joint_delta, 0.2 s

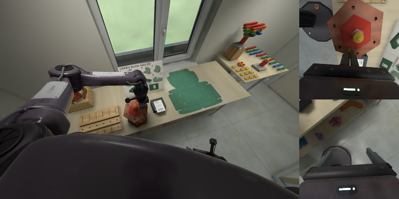R joints -60 5 10 132 -18 -51 17, 230 -260 188, 34 0 -94, 0 -100 0, 110. L joints 69 35 -97 94 -72 -18 83, 433 138 213, -1 0 -100, 90 44 -1, 7. Torso joints 884. Base. Camera 120 15 872, 51 11 -85, 22 -98 0

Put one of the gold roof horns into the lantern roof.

R499500500501500501500500 L497460521414496512556493 B500500500
